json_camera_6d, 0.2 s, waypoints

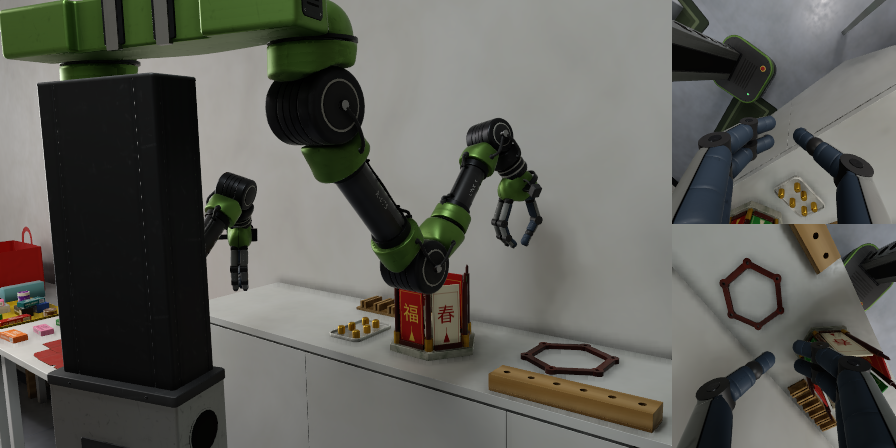R 400 34 1396, 3 99 14, -95 7 -29, 19, tips 0 -18 146, 12 18 147, -12 18 146. L -231 143 1541, 2 100 5, -7 -5 100, 19, tips 0 19 145, 12 -18 147, -12 -18 146. Base. Camera 509, -3 -99 -14
{"right": {"position": [0.400, 0.034, 1.396], "rotation": [0.302, 0.125, -0.945, -0.953, 0.072, -0.295], "gripper": 0.019, "thumb": [0.000, -0.018, 0.146], "index": [0.012, 0.018, 0.147], "middle": [-0.012, 0.018, 0.146]}, "left": {"position": [-0.231, 0.143, 1.541], "rotation": [-0.998, 0.020, -0.066, -0.067, -0.048, 0.997], "gripper": 0.019, "thumb": [0.000, 0.019, 0.145], "index": [0.012, -0.018, 0.147], "middle": [-0.012, -0.018, 0.146]}, "base": [0.000, 0.000, 0.000]}

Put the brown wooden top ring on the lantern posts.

{"right": {"position": [0.399, 0.033, 1.396], "rotation": [0.302, 0.124, -0.945, -0.953, 0.073, -0.295], "gripper": 0.019, "thumb": [0.000, -0.019, 0.146], "index": [0.012, 0.018, 0.146], "middle": [-0.012, 0.018, 0.146]}, "left": {"position": [-0.232, 0.144, 1.542], "rotation": [-0.998, 0.021, -0.066, -0.067, -0.046, 0.997], "gripper": 0.019, "thumb": [0.000, 0.019, 0.145], "index": [0.012, -0.018, 0.146], "middle": [-0.012, -0.018, 0.146]}, "base": [-0.012, -0.039, 0.000]}
